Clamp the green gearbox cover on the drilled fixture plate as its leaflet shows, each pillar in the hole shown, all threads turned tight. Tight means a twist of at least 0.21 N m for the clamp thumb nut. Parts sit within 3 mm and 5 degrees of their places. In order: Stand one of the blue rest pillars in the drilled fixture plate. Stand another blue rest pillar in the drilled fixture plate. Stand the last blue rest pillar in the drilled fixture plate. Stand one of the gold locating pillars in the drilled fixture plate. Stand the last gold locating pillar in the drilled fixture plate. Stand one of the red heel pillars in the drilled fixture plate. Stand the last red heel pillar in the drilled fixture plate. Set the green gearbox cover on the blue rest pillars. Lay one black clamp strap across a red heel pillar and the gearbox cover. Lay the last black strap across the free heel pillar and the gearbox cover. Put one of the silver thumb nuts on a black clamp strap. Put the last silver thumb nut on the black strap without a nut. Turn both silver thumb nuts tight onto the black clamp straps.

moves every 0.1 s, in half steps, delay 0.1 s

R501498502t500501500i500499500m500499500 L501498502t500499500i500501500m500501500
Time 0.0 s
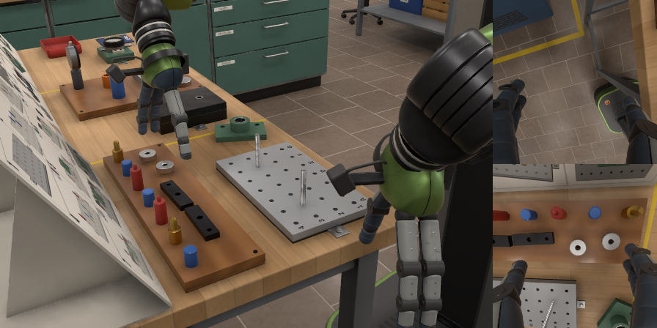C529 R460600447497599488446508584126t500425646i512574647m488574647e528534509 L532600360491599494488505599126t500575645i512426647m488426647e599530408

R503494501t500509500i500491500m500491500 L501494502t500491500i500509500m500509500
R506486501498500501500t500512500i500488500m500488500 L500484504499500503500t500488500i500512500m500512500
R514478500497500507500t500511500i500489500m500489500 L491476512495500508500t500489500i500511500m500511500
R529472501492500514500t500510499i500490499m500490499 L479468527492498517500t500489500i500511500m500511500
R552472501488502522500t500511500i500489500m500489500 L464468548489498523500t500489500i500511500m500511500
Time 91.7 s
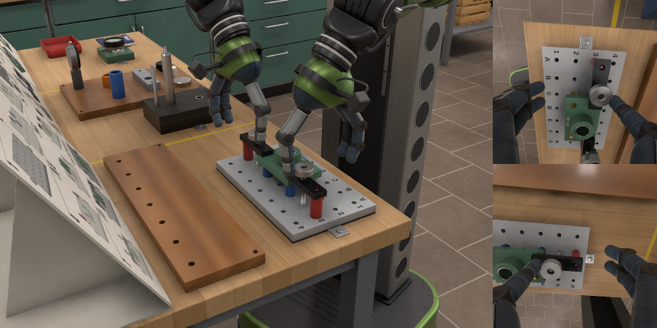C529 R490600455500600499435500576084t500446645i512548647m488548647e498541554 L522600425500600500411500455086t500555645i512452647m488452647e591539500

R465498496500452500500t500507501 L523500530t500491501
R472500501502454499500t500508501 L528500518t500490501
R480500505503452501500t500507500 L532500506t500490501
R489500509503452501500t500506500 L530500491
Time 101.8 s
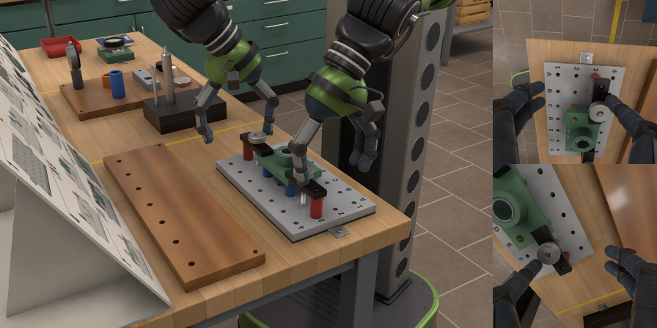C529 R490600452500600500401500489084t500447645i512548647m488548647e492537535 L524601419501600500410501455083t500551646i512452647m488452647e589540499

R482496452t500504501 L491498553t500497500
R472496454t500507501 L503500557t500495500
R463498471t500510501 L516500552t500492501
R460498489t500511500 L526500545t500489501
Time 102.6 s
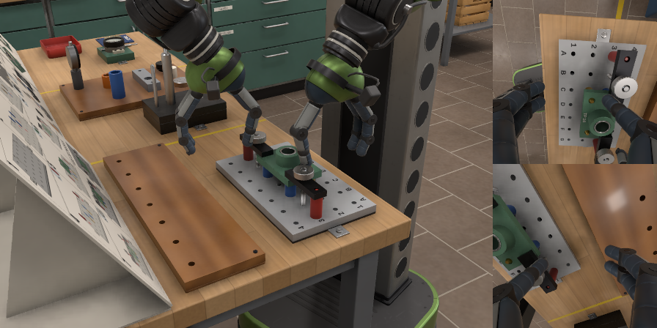C529 R483600443500600500401500489076t500454646i512548647m488548647e488533523 L527601431500600500410500456076t500545646i512452647m488452647e596537506

R547500504 L513498464
R548500520 Lt500505500
R540500538t500499500 L500500488t500508500
R529498550 Lt500509500
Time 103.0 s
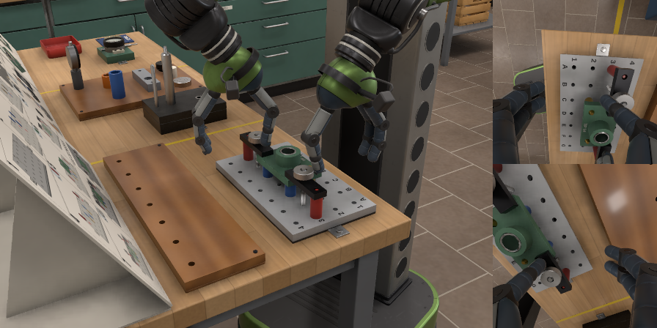C529 R490600443500600500401500489079t500452646i512548647m488548647e491533524 L530601426500600500410500456074t500543646i512452647m488452647e593538505

R515498543 Lt500510499
Lt500511499
R501500509 Lt500512499
Lt500513499
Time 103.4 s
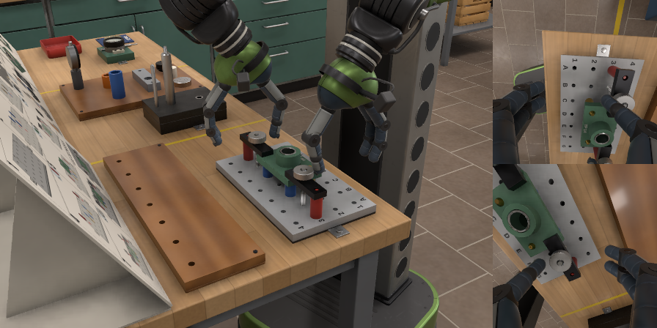C529 R493600450500600500401500489080t500451646i512548647m488548647e493536532 L530601426501600500410500456075t500544645i512452647m488452647e593538505

Lt500514499
Lt500515499
R498500501 Lt500515499
Lt500516499
R496502500 Lt500516498
Lt500517498
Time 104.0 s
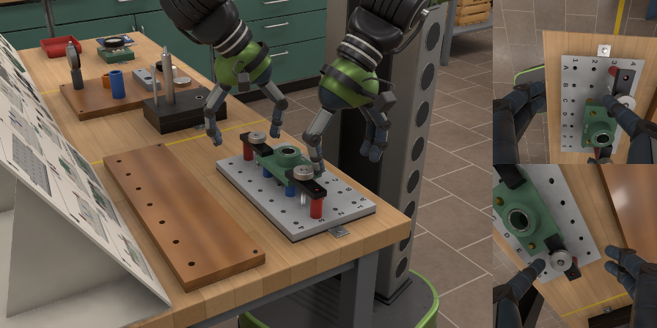C529 R493600450500600500401500489080t500451646i512548647m488548647e493536532 L531601426500600500410500456076t500545646i512452647m488452647e593538505

L492498495t500517498
R497500499 Lt500518498
hold
Lt500519497
hold
L490498487t500519497
L484498470t500519497
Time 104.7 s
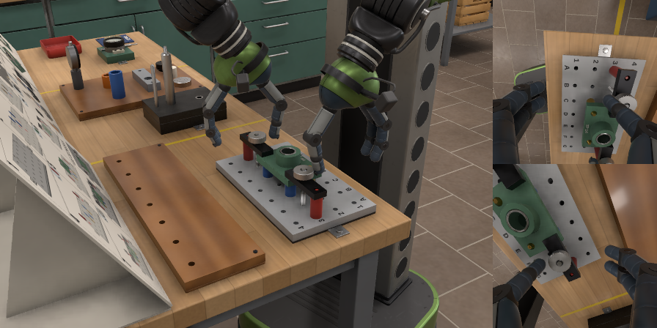C529 R493600450500600500401500489080t500451646i512548647m488548647e493536532 L531601426501600500410501456078t500547646i512452647m488452647e593538506

L480498456t500520497
L469498451
L461498463t500523497
L456498485t500523497
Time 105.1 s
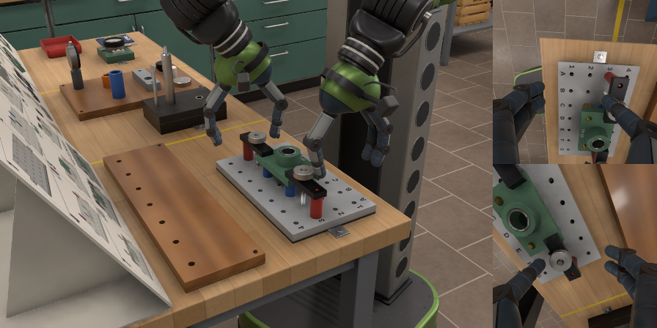C529 R493600450500600500401500489080t500451646i512548647m488548647e493536532 L530601421501600500410501456077t500546645i512452647m488452647e590539502

L463500513t500499500
L476496536t500486502
L487496551t500484502
L498496558
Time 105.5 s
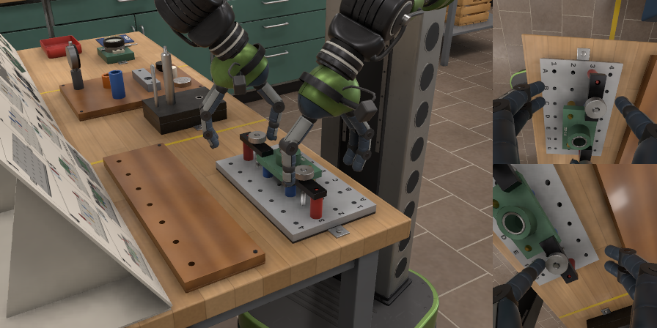C529 R492601449500600500401500489080t500451646i512548647m488548647e493536532 L523601420501600500410501456091t500560644i512452647m488452647e589540499

L501500551t500494501
L491502534t500491501
L480502510t500490501
L476500484
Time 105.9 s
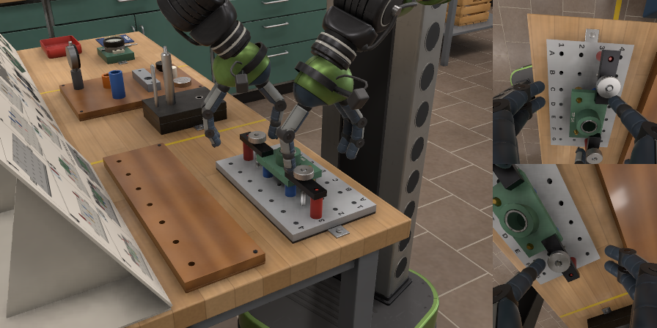C529 R493600450500600500401500489080t500451646i512548647m488548647e493536532 L522600429501600500410500456083t500552645i512452647m488452647e594538502

L484498470t500499500
L496498463t500502500
L504498465
Lt500502500
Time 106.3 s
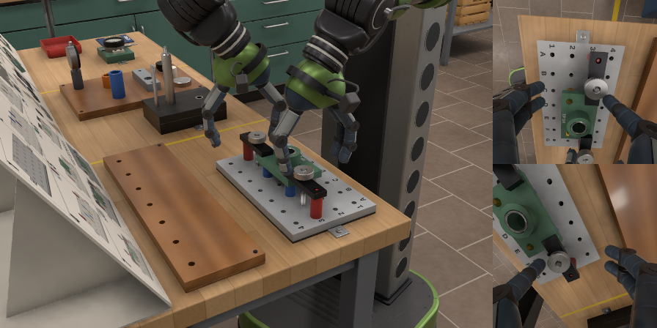C529 R493601449500600500401500489080t500451646i512548647m488548647e493536532 L519601425501600500410500455078t500547646i512452647m488452647e591539498

L504498491
hold
hold
hold
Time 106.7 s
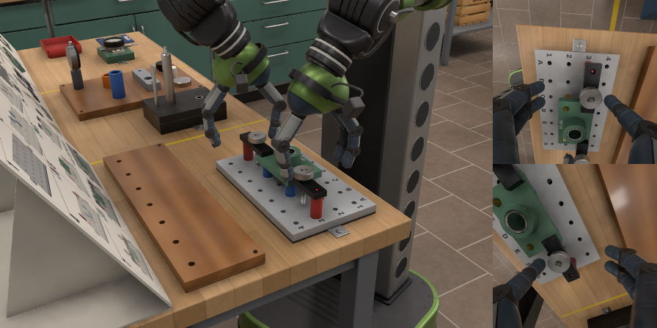C529 R493600449500600500401500489080t500451646i512548647m488548647e493536532 L519601422501600500410500455080t500549646i512452647m488452647e589540497

R506500501t500504500i500496500m500495500 L496500500t500495500i500505500m500505500
R511498503 L491498496
R517498504t500505500i500495500m500495500 L487498494t500495500m500505500
R519498505t500505500i500495500m500495500 L484498493t500495500i500505500m500505500
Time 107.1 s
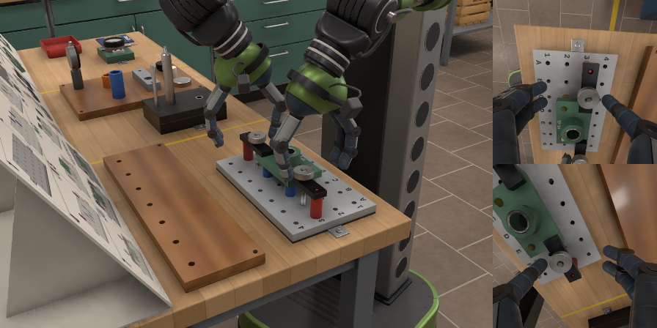C529 R494600449500600500401500489073t500454646i512545647m488544647e493536532 L518601421501600500410500455072t500545646i512456647m488456647e589540496

R519500505t500505500i500495500m500495500 L482500494t500495500i500505500m500505500
R519498505t500505500i500495500m500495500 L482498494t500495500i500505500m500505500
R517498504t500505500i500495500m500495500 L487498494t500495500i500505500m500505500
R514498503t500505500i500495500m500495500 L491498496t500495500i500505500m500505500
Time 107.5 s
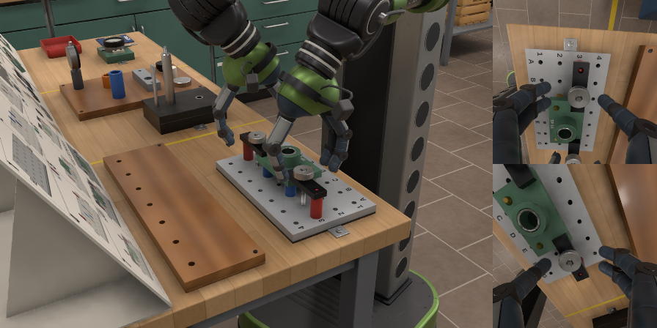C529 R497600450500600500401500489062t500460646i512539647m488539647e494537533 L515601420501600500410500455062t500539646i512461647m488461647e587540494

Rt500505500i500495500m500495500 Lt500495500i500505500m500505500
Rt500505500i500495500m500495500 Lt500495500i500505500m500505500
Rt500505500i500495500m500495500 Lt500495500i500505500m500505500
Rt500505500i500495500m500495500 Lt500495500i500505500m500505500
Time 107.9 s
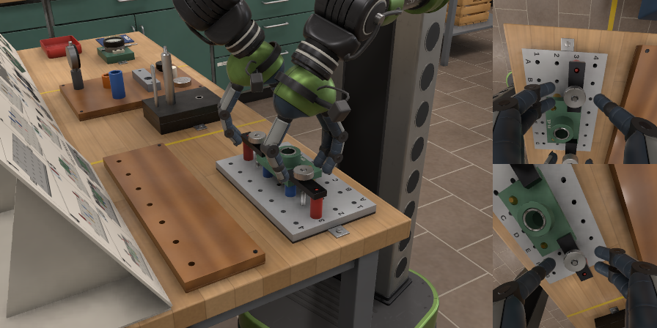C529 R498600450500600500401500489051t500466646i512534647m488533647e494537533 L515601419501600500410500455050t500534646i512466647m488467647e586540493

Rt500506500i500494500m500495500 Lt500495500i500505500m500505500
Rt500506500i500494500m500495500 Lt500495500i500505500m500505500
Rt500506500i500494500m500495500 Lt500495500i500506500m500505500
Rt500506500i500494500m500495500 Lt500495500i500506500m500505500
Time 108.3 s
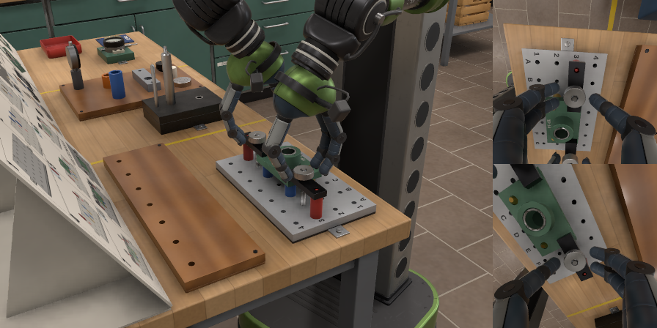C529 R498600450500600500401500489038t500473646i512527647m488527647e494537533 L514601419501600500410500455038t500528646i512472647m488473647e586540493

Rt500506500i500494500m500495500 Lt500495500i500506500m500505500
Rt500506500i500494500m500495500 Lt500495500i500506500m500505500
Rt500501500i500494500m500495500 Lt500495500i500506500m500505500
Ri500494500m500495500 Lt500499500i500506500m500505500
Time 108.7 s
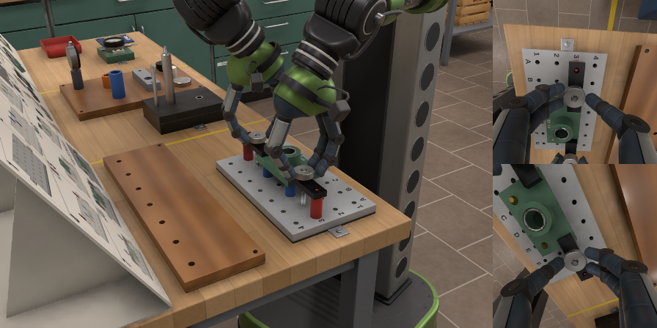C529 R498600450500600500401500489026t500478646i512520647m488522647e494537533 L514601419500600500410500455027t500522646i512479647m488478647e586540493

Ri500499500m500495500 Li500506500m500505500
R499500503500502500500m500495500 L499500503500502500500t500498500i500502500m500501500
R501500502500514500500t500506498i500495498m500497499 L499500503500514500500t500487496i500508497m500507498
R501500502500530500500t500516494i500486495m500490496 L499500503500530500500t500477490i500516493m500514494
R501498502500552500500t500522491i500482493m500485494 L499500503500554500500t500471486i500522490m500521491
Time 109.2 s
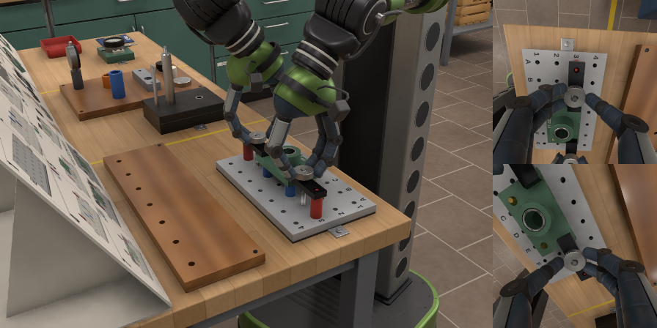C529 R498600450500600500400500491024t500477646i512519647m488518647e494537533 L514601419501600500410500457023t500521646i512482647m488481647e586540493

R501498502498570501500t500520492i500484494 L502498503500572500500t500475488i500520491m500518492
R501498502498582501500t500520492i500484494m500485494 L502498503500582500500i500521491
R499498503498588501500t500523490i500483493m500483493 L502496503501586502500t500475488i500522491m500519493
R499498503499588498500t500525488i500481492m500481491 L502496503501588502500m500518493
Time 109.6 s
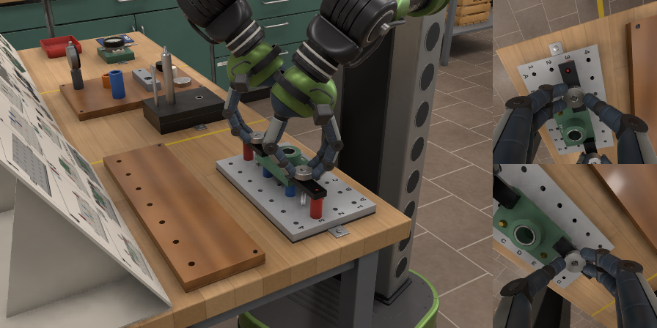C529 R498601450500600500404500526020t500480645i512516646m488517646e495538540 L514601419501600500400501492019t500519645i512482647m488483646e583541490

R499498503499588498500t500526488i500480492m500479491 L502496503501590502500
R499498503498588501500i500481492 L501498502500590500500
R499498503498588501500 L501498502502590499500
R499496503498588501500 L501498502502590499500
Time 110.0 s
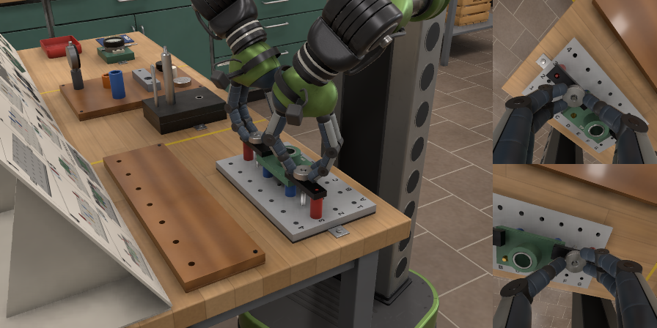C529 R498601450500600501429500570019t500480645i512515646m488517646e497540547 L514601420500600499409500541019t500519645i512482647m488484646e579541484

R501498502498586501500 L500496500502586499500i500524490m500516494
R500498500498576501500 L498496497500574500500i500526488m500513494
R501498502499560498500 L496496498500558500500i500527488m500511495
R504498502499536498500i500484493m500475489 L495496496501538502500
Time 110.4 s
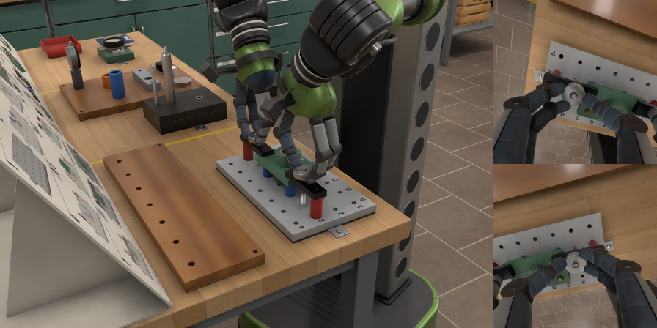C529 R497601450499600500470500595018t500481644i512513646m488519647e498541552 L515601420501600500439500579017t500518644i512479647m488488645e574540478

Li500529487m500508496
hold
L492494495498502501500
R507498503500502500500
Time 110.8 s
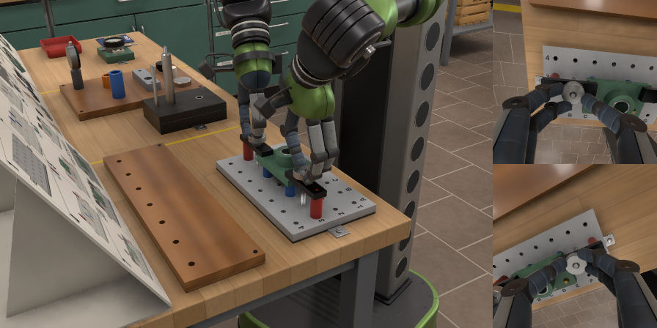C529 R497601450500600500485500599018t500481644i512512646m488520647e499541553 L516601421501600501452500588015t500516644i512478647m488490644e573540475

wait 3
Rt500513495i500493497m500486495 Lt500489496i500516495m500504499
Rt500499500i500499500m500499500 Lt500500499i500501500m500499500
Rt500499500i500501500m500501500 Lt500501500i500499500m500498500
R506498501t500497500i500503500m500502500 Lt500502500i500498500m500497500
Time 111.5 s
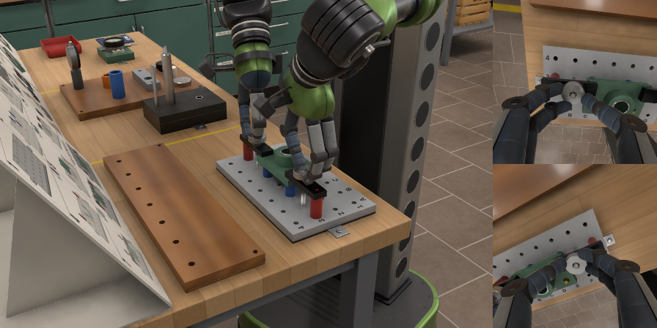C529 R497600450500600500485500599019t500480644i512513646m488521647e499541553 L516601421501600501452500588017t500517644i512477647m488489645e573540476

Rt500497500i500503500m500503500 Lt500503500i500497500m500496500
Rt500492500i500512499m500507499 Lt500509501i500494500m500487501
Rt500493501i500515500 Lt500509501i500495499m500484501
Rt500496501i500514500m500504500 Lt500507501i500498499m500482501
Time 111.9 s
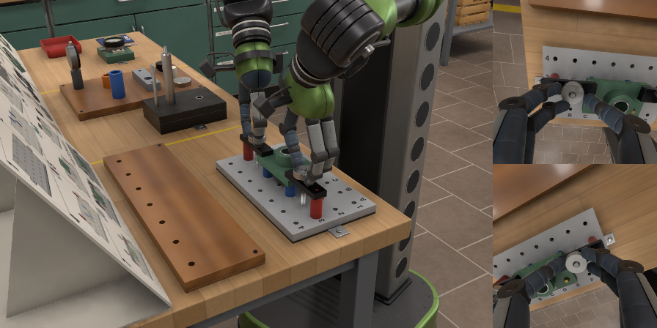C529 R498600450500600500486500599029t500476645i512519646m488524647e499541553 L515601421501600501452500588026t500522644i512473648m488485645e573540475

Ri500506500m500501500 Lm500491501
Ri500500501 Lm500498501
R500496504i500498500 L502496503i500501500m500502501
R500490504 L502490503
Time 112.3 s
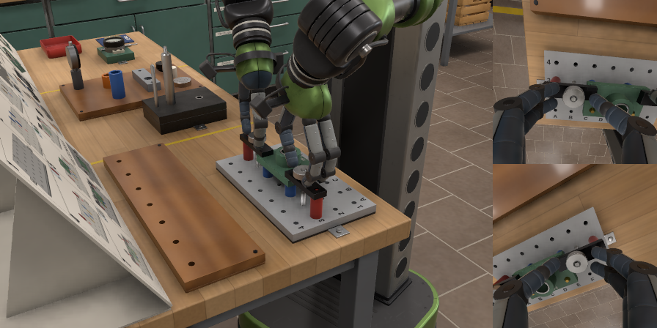C529 R498600449500600500486500599041t500471645i512530646m488528647e499541553 L514600420500600500453500588041t500528645i512471647m488470646e572540475

R500480504t500499500i500499500 L503478501498500501500
R499468506497498502500 L501466497497498502500
R493462511492496503500 L503460489491496508500
R486462518485492507500 L503460479486494516500
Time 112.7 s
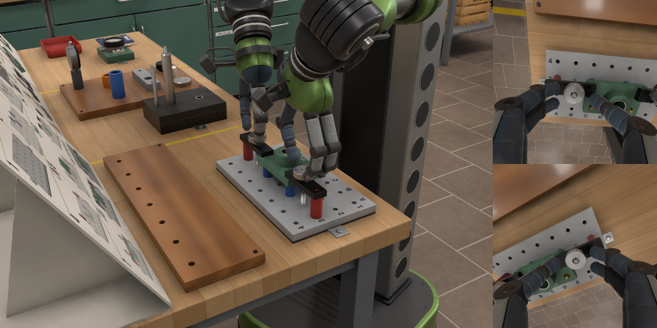C529 R498598450500600499486501599040t500471646i512528647m488528647e499541554 L515598419500600499452501588040t500528645i512472647m488472647e573540475

R474468530478486509500 L505466462477490524500
R463476539470478516500 L506472442471486530500
R453482550468472520500 L510476421469482533500
R446486557471468525500 L509476400471478537500
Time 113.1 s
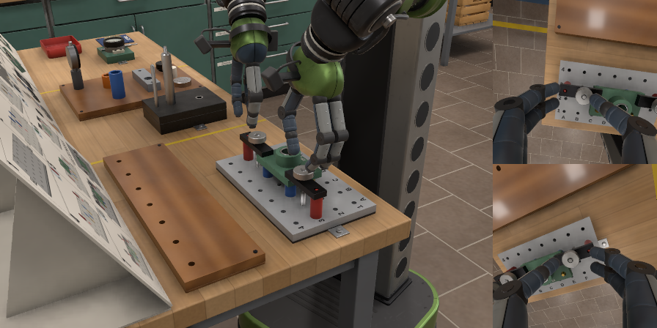C529 R494592453495599488478511597041t500471646i512528647m488528647e499541563 L515592413489599488448504585040t500528645i512472647m488472647e576541479

R437486562477466528500 L508478396477478535500
R434486564487464532500 L509486400484478531500
R433484563494464536500 L508494422490484525500
R435484562501466539500 L506502449494490518500
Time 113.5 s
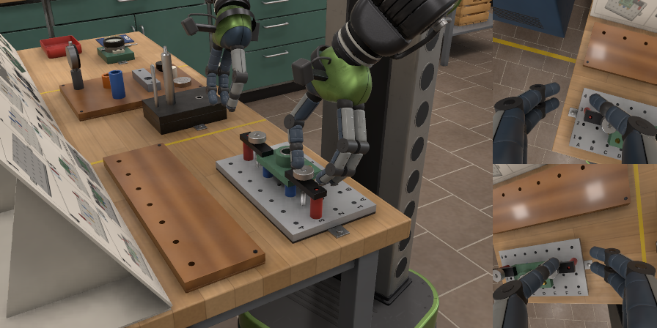C529 R483590463484595472457519588041t500471646i512528647m488528647e503539579 L516588396472592472437504577040t500528645i512472647m488472647e576541477

R443490556505472539500 L504504476496494509500
R452496548507478534500
R466504536507484526500
R479508523506490517500
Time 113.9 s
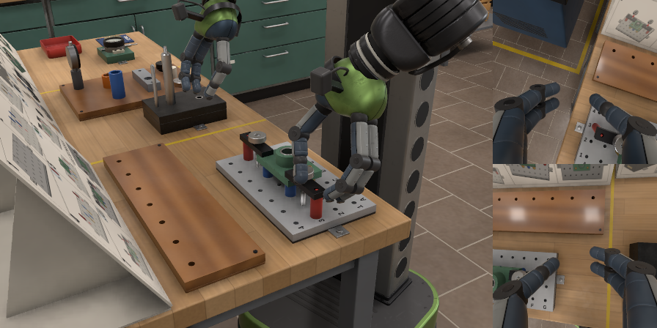C529 R473588472470590469439507579041t500471646i512528647m488528647e507537585 L516589389466589469433500574040t500528645i512472647m488472647e576540475

R490508511
R496504505
hold
hold
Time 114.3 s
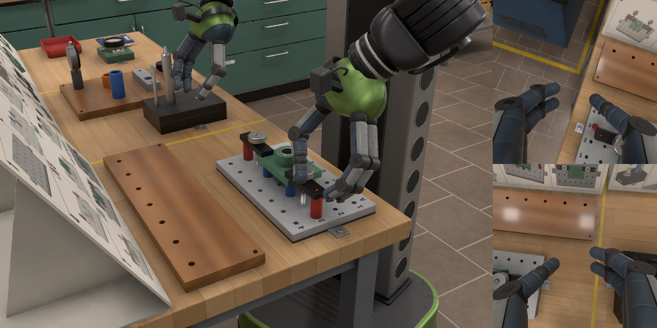C529 R470589475464588470436500576041t500471646i512528647m488528647e508537586 L516589389466589468433501574040t500528645i512472647m488472647e576540475

hold
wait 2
R504498502
hold
hold
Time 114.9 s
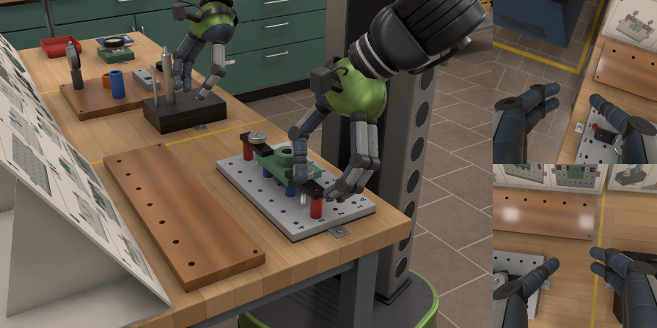C529 R470589475464588470436500577041t500471646i512528647m488528647e508537586 L516589389466589468433501574040t500528645i512472647m488472647e576540475

hold
hold
hold
hold
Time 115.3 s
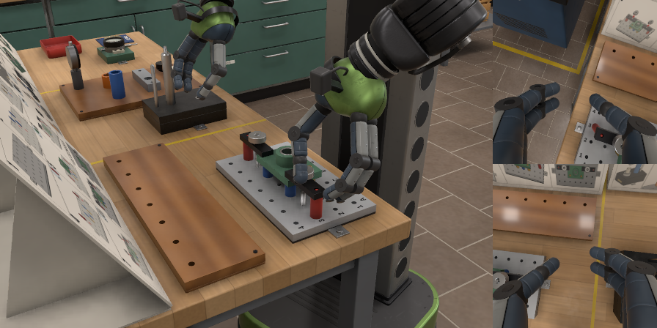C529 R470589475464588470436500577041t500471646i512528647m488528647e508537587 L516589389466589468433501574040t500528645i512472647m488472647e576540475

hold
hold
hold
hold
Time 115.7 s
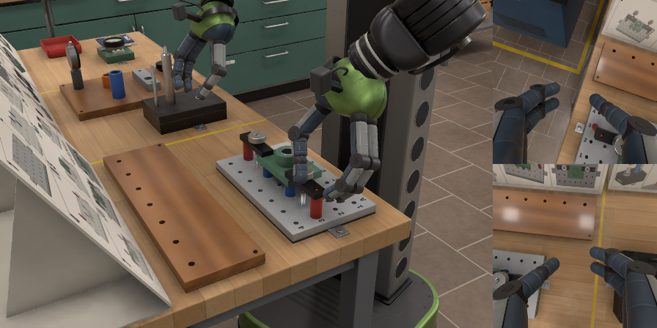C529 R470589475464588470436500577041t500471646i512528647m488528647e508537587 L516589389466589468433501574040t500528645i512472647m488472647e576540475

done
